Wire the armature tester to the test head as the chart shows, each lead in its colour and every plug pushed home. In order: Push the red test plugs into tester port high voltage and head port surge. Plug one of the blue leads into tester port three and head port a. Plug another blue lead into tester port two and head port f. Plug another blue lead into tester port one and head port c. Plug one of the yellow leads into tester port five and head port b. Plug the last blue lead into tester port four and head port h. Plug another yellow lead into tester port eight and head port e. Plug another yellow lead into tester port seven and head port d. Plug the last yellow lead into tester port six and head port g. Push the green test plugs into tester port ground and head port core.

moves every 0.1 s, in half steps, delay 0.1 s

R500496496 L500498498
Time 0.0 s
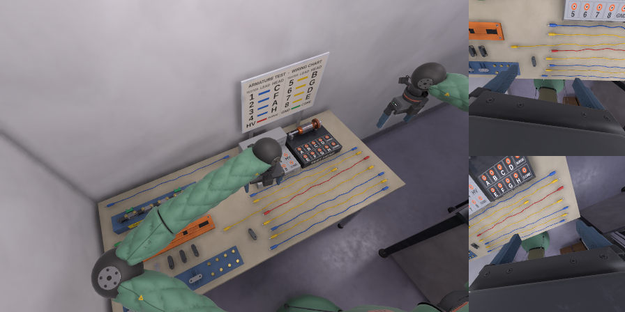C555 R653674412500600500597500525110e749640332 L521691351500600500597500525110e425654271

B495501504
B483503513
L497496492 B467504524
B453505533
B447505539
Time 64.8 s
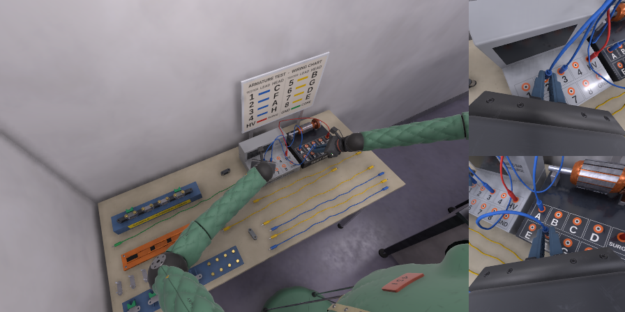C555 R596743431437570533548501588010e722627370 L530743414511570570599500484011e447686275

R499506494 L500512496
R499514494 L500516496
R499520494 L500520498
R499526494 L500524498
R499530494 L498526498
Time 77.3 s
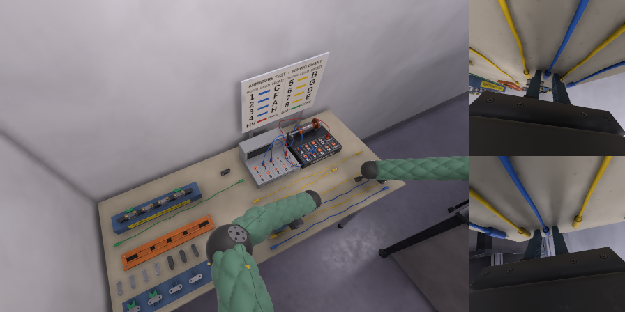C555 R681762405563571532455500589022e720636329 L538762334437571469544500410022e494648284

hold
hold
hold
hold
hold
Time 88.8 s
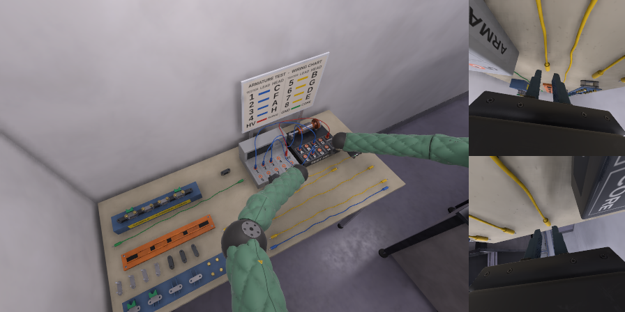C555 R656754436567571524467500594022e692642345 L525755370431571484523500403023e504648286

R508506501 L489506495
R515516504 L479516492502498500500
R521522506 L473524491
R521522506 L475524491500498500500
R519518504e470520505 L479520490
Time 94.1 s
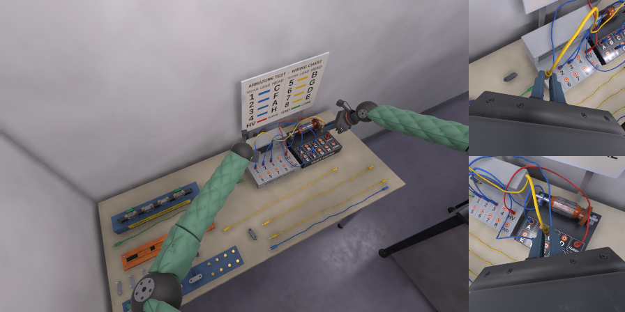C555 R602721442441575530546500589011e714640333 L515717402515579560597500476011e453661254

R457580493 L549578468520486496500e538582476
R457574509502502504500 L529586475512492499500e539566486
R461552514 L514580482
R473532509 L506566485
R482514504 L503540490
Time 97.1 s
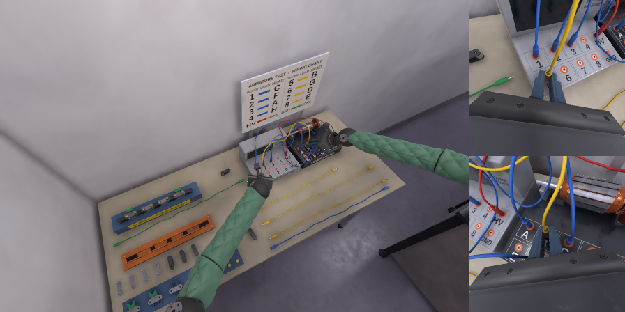C555 R590747444436568535548500588011e698658335 L525748396511568572599500485011e464682247

R500494496 L500494496
R498490496 L500492496
L500490496498500500500
R500490496
hold
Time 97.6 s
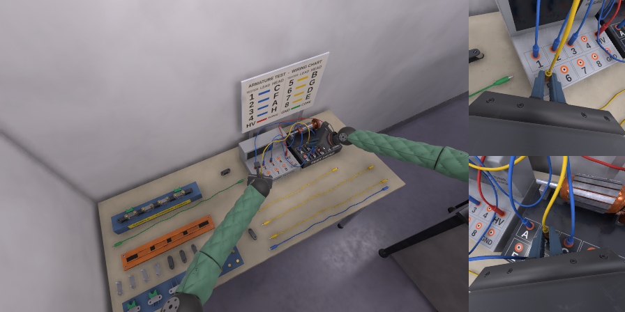C555 R590747444437570534548501588011e700656335 L525748397511571570599500485011e462680247

R500490496502500500511 L502490496502500500511
hold
hold
L499496494500500500500
hold
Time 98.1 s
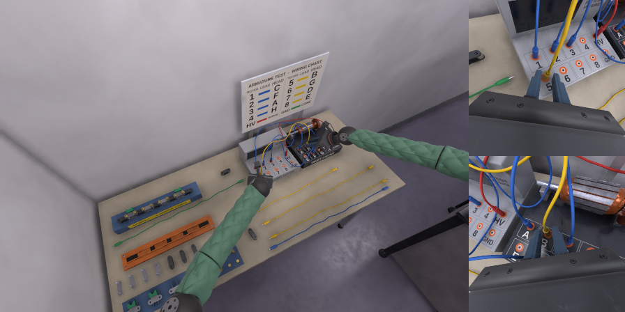C555 R590746443437570534548500588022e700655335 L525747396511570570599500485022e462680247

hold
hold
L500498498
hold
R502492496 L499494494
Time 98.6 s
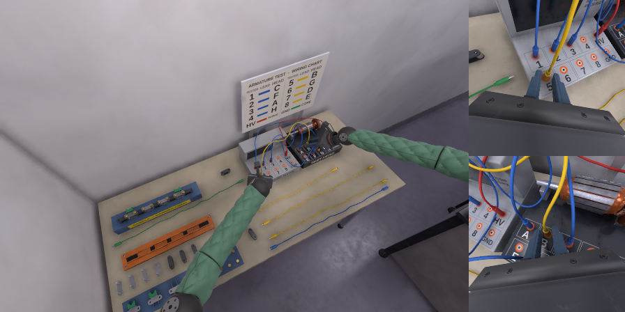C555 R590747444437570534548500588022e700655335 L525747397511571570599500485022e462680247

R507482493 L498484486
R517470488500500498500 L497472476
R530452481498500496500 L496454464496502500500
R539438473497496492500 L493442453492506501500
R547430471492490485500e525454503 L492438449482512504500
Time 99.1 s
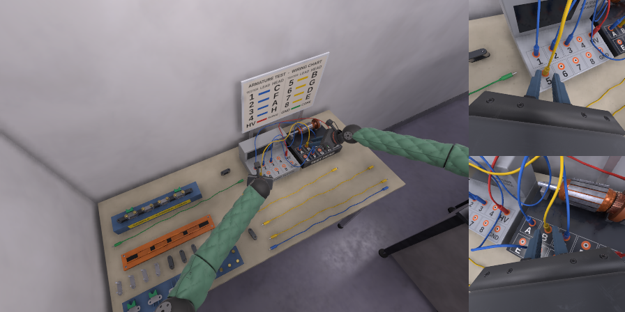C555 R596739440439572533547500588022e708649334 L524739390512572568599500483022e455677244

R549432470489484477500 L492442449474516505500
R549440472487480471500 L495446452469520508500
R547456469486480469500 L495460452467520508500e482430534
R548466464486480469500 L499466454467520508500e490436535
R554478460488480467500 L503474451467520510500
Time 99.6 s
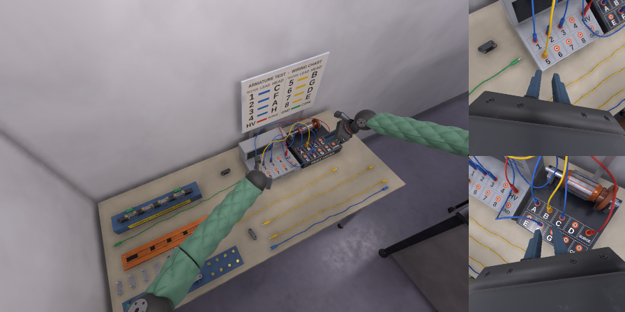C555 R609726433454588516533500594022e714636334 L523728378515588546595500468022e446660247

R555490454490478467500 L508484447467522512500
R553498454492480467500 L512492446469520514500
R557508449492480467500 L514498444469520514500
R555514450494480466500 L518504444470520516500
R557514449496478466500 L518510444470520516500
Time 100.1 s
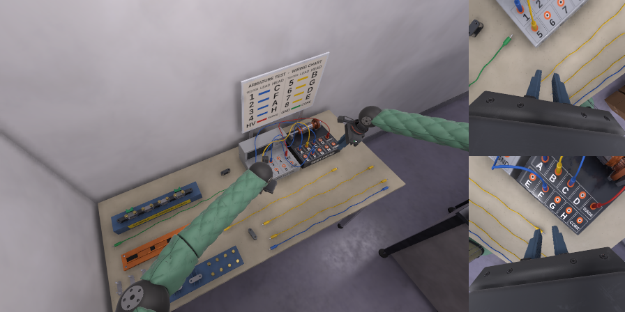C555 R623727421480598503515500599022e718631332 L526727365510598518587500452022e447652253

R555514450496480466500e493496507 L520514445472520517500e535484540
R555514452496480468500e495496507 L520518443474520517500e537486540
R555516452498480468500 L520516445474520519500
R557516449500480466500 L520516443474520519500
R557514449502480466500 L520514443474520521500
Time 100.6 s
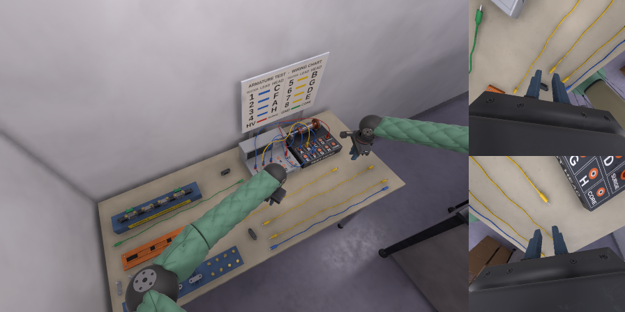C555 R637732409509600500497500600022e721628331 L531732351494600494577500437022e453648261

R557514449502480466500 L522516443474520521500
R555514450504482467500 L520516445476518523500
R553514450504482467500 L520516445478518523500
R553514450506480467500 L520514445479520525500e555496540
R555516450506480467500 L520516445479520525500e559496542
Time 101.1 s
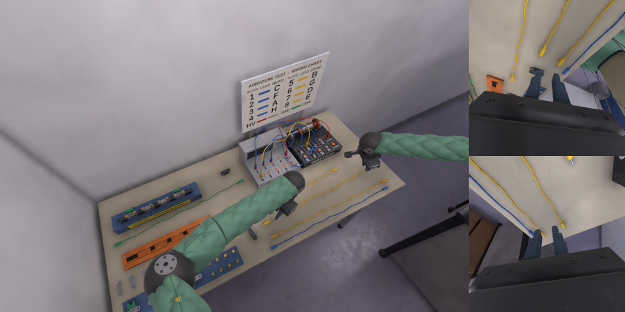C555 R652736397537593508479500598022e725627328 L536737337472593476565500424022e462647268

R557516449508480467500 L520516445479520527500
R555516450511480469500 L522516443479520527500e565498541
R553516450511480469500 L522516445481520526500e570480548
R555524452511480469500 L520526445483518528500e576488546
R554532460511482473500 L512536448485518526500e570510532
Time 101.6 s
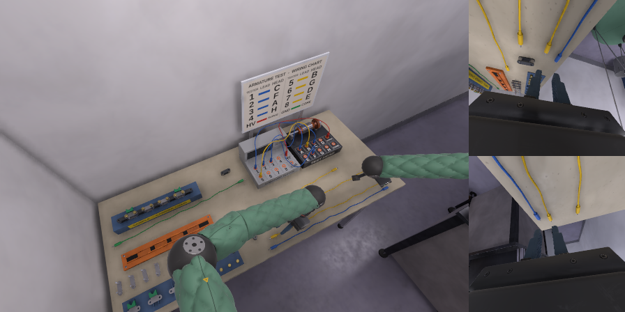C555 R666742384559578524462500592022e728628324 L541742324446578469551500414022e476643278

R543546471508488481500 L505550457488514519500e554532514
R531552486505494489500 L495554472495508511500e539534506
R516542496 L492544483498502504500e524530499
R508528497 L491528493
R502510500 L495512494
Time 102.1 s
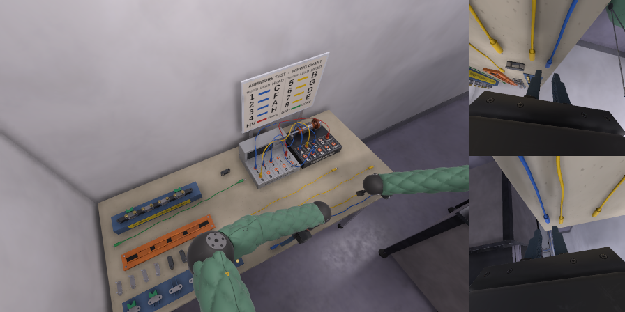C555 R674753381564571530456501590022e727632324 L541754317437571468545500411022e483649279

hold
R500496498
L502498498
hold
hold
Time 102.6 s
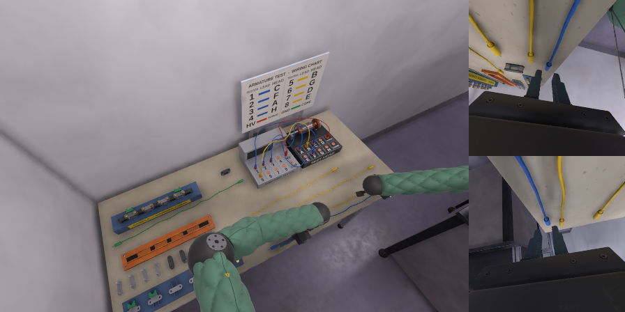C555 R674754381564571530457501590022e727633325 L541755317437571468545500411022e483649279

hold
R498498498 L498498498
hold
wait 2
R510506501 L493506491
R519516506 L484516486500502500500
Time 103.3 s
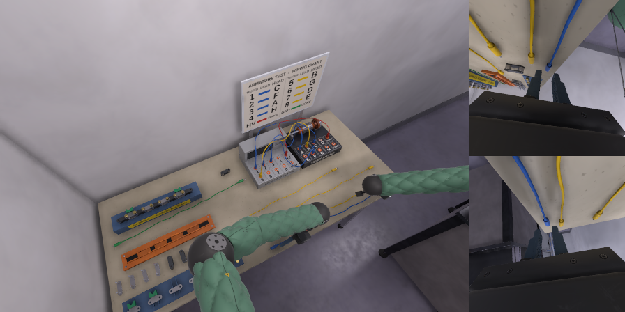C555 R674754381564571530457500590022e727633325 L541755317437571468545500411022e483650279

R523522509502498500500 L478524482
R521524510 L478524482
R517522506 L482520486
R510514503 L489514489
R506508501 L493508493
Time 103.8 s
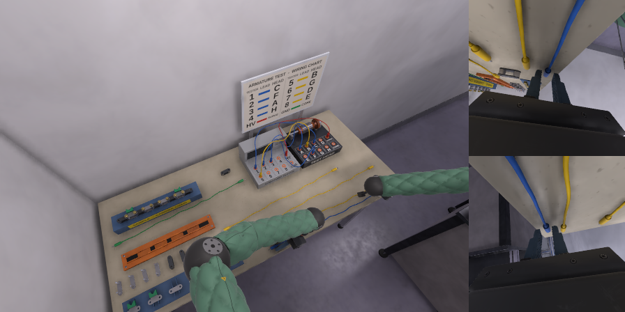C555 R679761384564570531456500590022e726635324 L536761314436571469544500410022e480652276

R504504500 L497504494
hold
L500500498
R500498498500500500479 L500500498500500500478
hold
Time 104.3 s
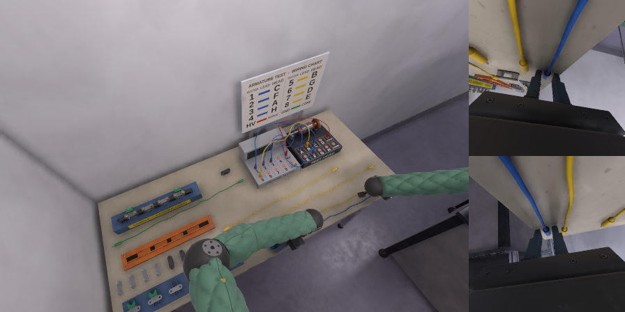C555 R680762384564571531456500590021e726635324 L536762314436570469544500410022e480653276

hold
hold
hold
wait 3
R492480505498504504500e493492509 L499482506503498494500
R487458513495508511500 L498462518505494489500
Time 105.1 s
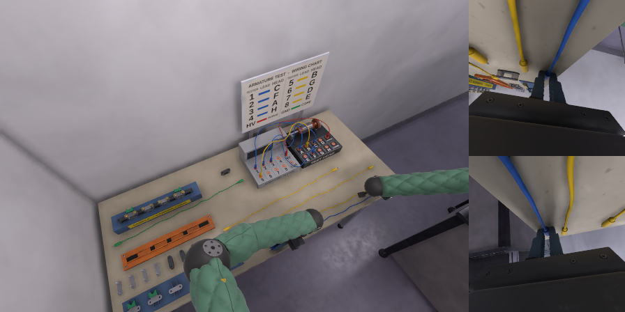C555 R679761385563571531457500590011e726634325 L536761314437571469544500410011e479652276

R481430524492512517500 L498434532508488485500
R477412531490514521500 L497416541512486481500e464456498
R476404535491514523500 L495408543514486478500e457450495
R478400539491516525500 L493406545513484476500e457454491
R480402538493516525500 L493406545514484478500
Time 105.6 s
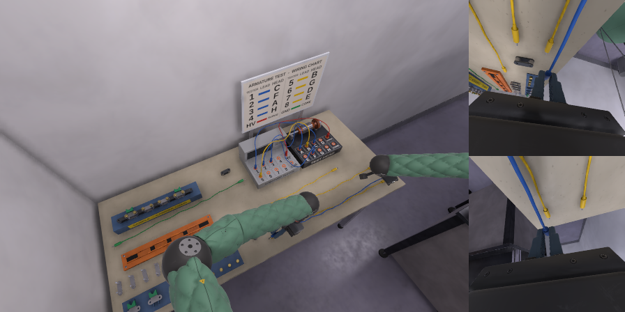C555 R674741393552584518468500595011e732624322 L535742325454584470554500416011e467641274

R480404540493518525500 L491406547516484478500
R477410545493518527500 L491412547516484480500
R472412552493518529500 L488412556518482478500e471470489
R466420556495516529500 L489422562518482478500e479474492
R461428565495518529500 L486428572520482478500
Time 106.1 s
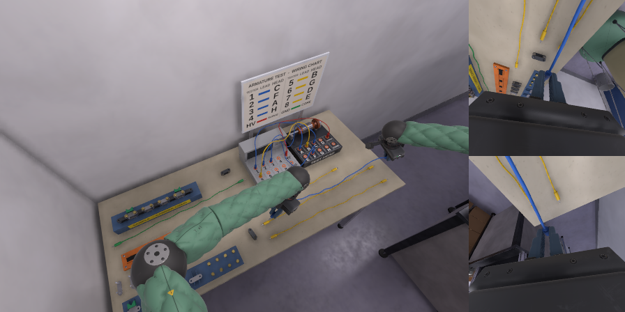C555 R667718406532595506483500599011e734617321 L533719339476594478567499425011e456631269

R456438575495518531500 L485438584522482479500
R451450582498520532500 L480450591524482479500
R449464584499518530500 L481464595524482479500
R445474587499518530500e437524551 L481472599524482481500e517510510
R444482589501518528500 L481482601524482483500e528514519
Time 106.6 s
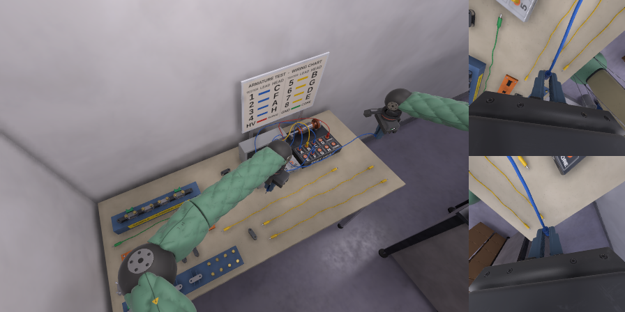C555 R655708428505600499500501600011e726620329 L528708364496600494578499437011e453630267

R444486591503516528500 L481488603524484485500e535516522
R444490589503516528500 L479494603524484485500e539522524
R444490591505518528500 L479492603524484485500e546522529
R442490591505518528500 L479492603524482485500e550522529
R440490591505516528500 L482492605527482487500
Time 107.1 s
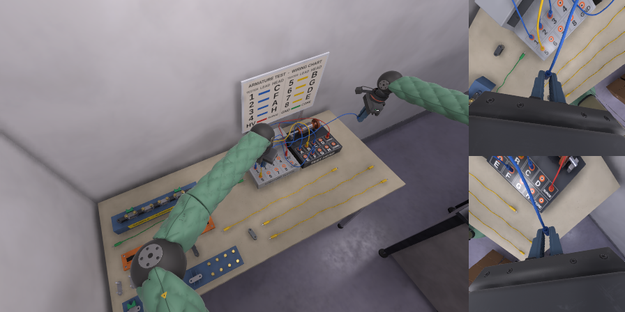C555 R640705454479598503515501599011e709626340 L523706392510598515587499450011e459633271

R441494585507518527500 L480494605527484489500
R440498577509518529500 L484496604527484489500
R443510547510520531500 L497502599529482489500
R449522508512520531500 L516514585531480488500
R460532462511520529500e522536479 L541530562531480490500e571540526
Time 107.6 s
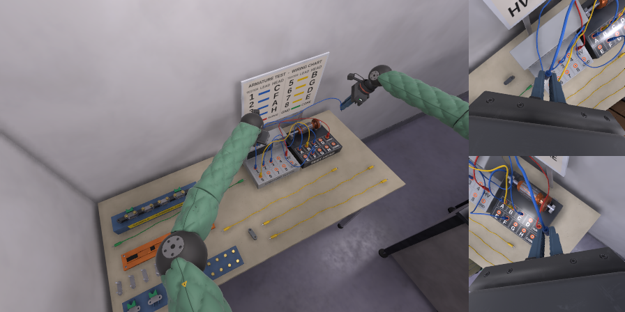C555 R625707470456589514531500595011e699634344 L521707419516591539593499464011e471639276

R466538429511518527500 L563544537531480492500e565546519
R472540411511516527500 L580552517529482493500e564554513
R471546405511516525500 L585558506527484493500e566560511
R476552414510514521500 L581560501526486495500
R479566424508510517500 L579564501524486495500
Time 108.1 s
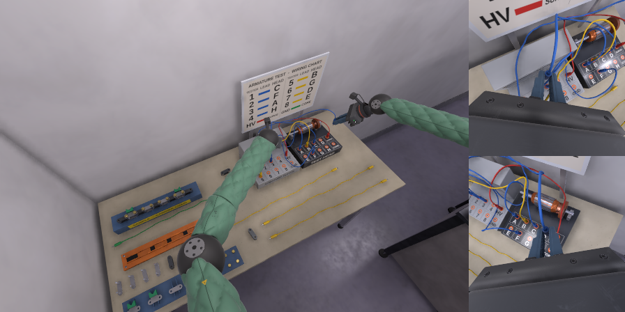C555 R617719450441575530545499589010e717637332 L539720425514577562598500479011e479651277

R490578443505506511500 L564574495518490496500
R500586462503504506500 L547582487512494499500
R503576477 L523572485506496499500e557546502
R504560485 L509556487e549528505
R501536490 L501534492
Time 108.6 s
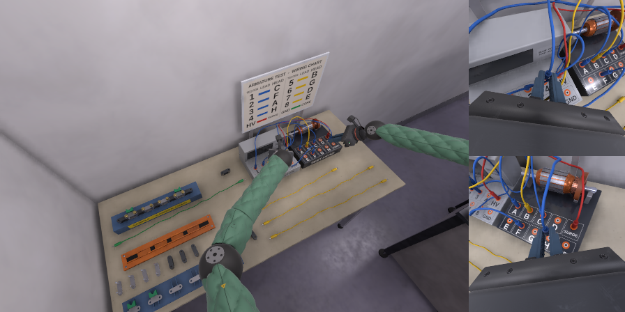C555 R617739442438571534548500587010e718645328 L550738424511571570599499485011e489664275

R497518492 L501520492
L501506494
hold
hold
hold
hold
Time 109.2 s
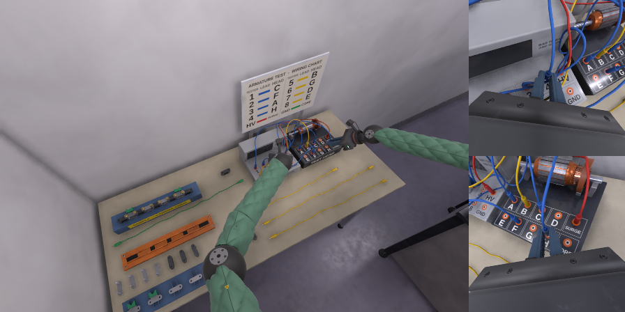C555 R617742441438571534548500587010e717647328 L550742423511571570599499485011e490665274

hold
hold
hold
hold
hold
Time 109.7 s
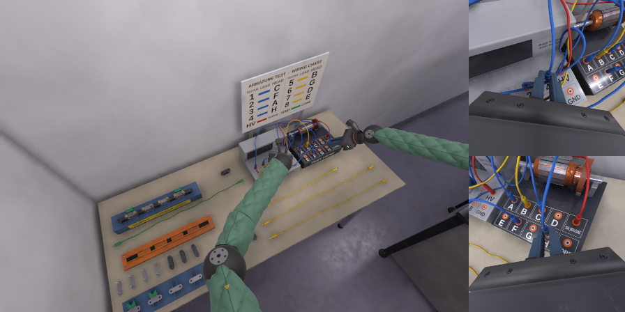C555 R617742441438571534548500587010e717646328 L550742423511571570599499485011e490665274

R500500498 L500500498
R498504498 L502504500
R498508496 L502506498
R498510496 L502508496
R498514496 L500514496
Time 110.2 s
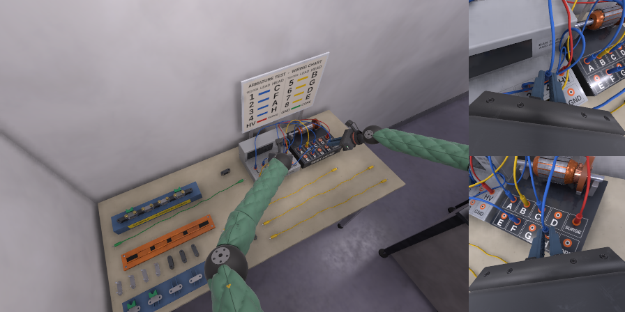C555 R617744442438571534548500588010e716648328 L550743424511571570599499485011e492666275

R498516496e471528509 L502520496
R500522496e471530507 L499524494
R500526496e469534508 L499530494
R500526496e471534507 L499528494
R500524496e473530507 L500526496
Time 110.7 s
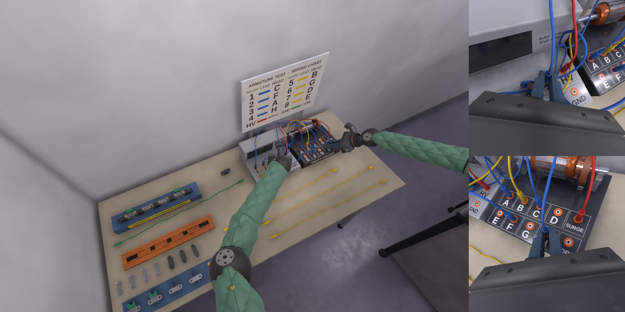C555 R617748442438570535549500587010e714651328 L550747424512570571599499485011e495668274

R500524496e475528507 L500526496
R500522496e479522506 L500518496
R498508496e485510508 L500502496
R498494496e491500507 L500488496
R500492496e491500507 L500486496
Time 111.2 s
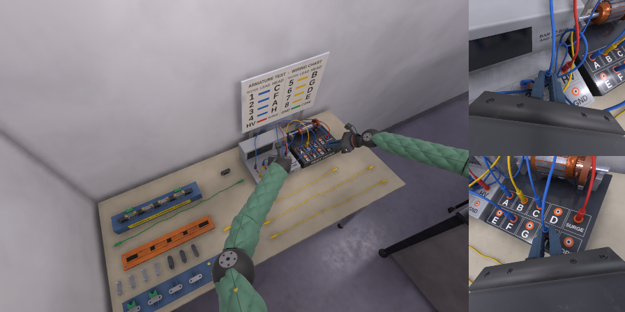C555 R617748442438570535549500587010e714651328 L550748424511570571599499485011e495668275

Re487506506
R500492496
hold
R500492496502500500500
hold
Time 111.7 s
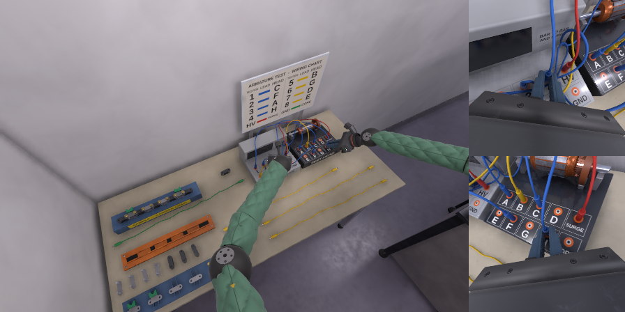C555 R617748442438571534548500587010e715650328 L550748424511571569599499485011e494667275

R500492496500500500512 L500484496504500500511
hold
hold
hold
hold
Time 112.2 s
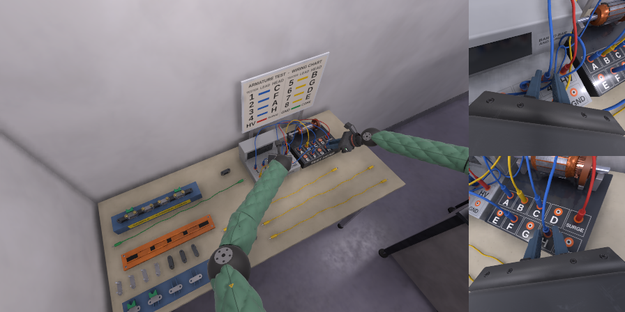C555 R617747441438571534548500588022e715649328 L550746424512570570599499485022e493667274

hold
L500500496
hold
hold
hold
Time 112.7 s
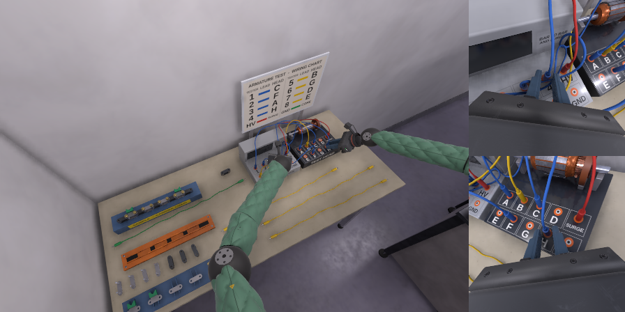C555 R617747442438571534548500588022e715650328 L550747424511570570599499485022e494667274

hold
R500492496
hold
hold
hold
R509482493 L498482484
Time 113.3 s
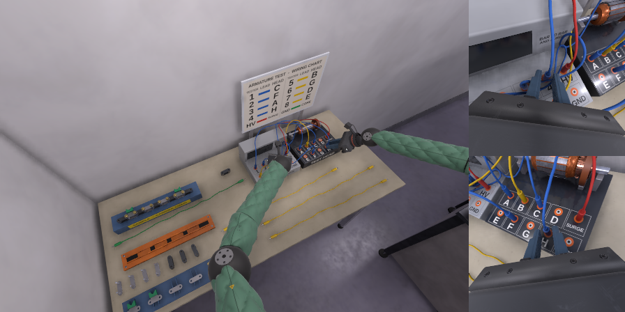C555 R617747441438571534548500588022e715649328 L550747424511570570599499485022e494667274

R519466486 L497468472
R534446478499496494500 L493448457496502500500
R539438471495492489500 L492434447490506501500e451466497
R539438475490486481500 L489428441480512504500e451444508
R534452480487480473500 L489432439471518507500e461434514
